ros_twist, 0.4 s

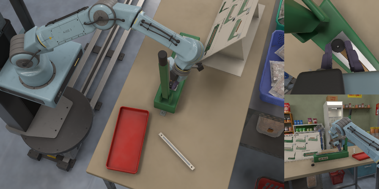R 673 66 93, -18 -28 -94, -85 53 0, 26. Base. Camera 823 -599 1329, -18 42 -89, 94 34 -3

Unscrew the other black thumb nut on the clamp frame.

twist: {linear: {x: -0.002, y: 0.029, z: 0.002}, angular: {x: -0.01, y: -0.02, z: 2.23}}
gripper: {position: 0.021}
cmd_vel: {linear: {x: 0.000, y: 0.000}, angular: {z: 0.000}}
